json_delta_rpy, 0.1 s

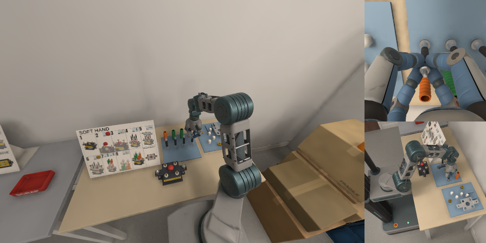R 573 -21 109, 1 0 -100, 68 74 1, 10, tips 0 -15 157, 14 0 157, 0 14 157, -15 0 157. Base. Camera 23 149 747, 73 -13 -67, -17 -99 0

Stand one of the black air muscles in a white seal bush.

{"arm": {"position": {"x": 0.1, "y": 0.0, "z": 3.6}, "grip": 0.00}}
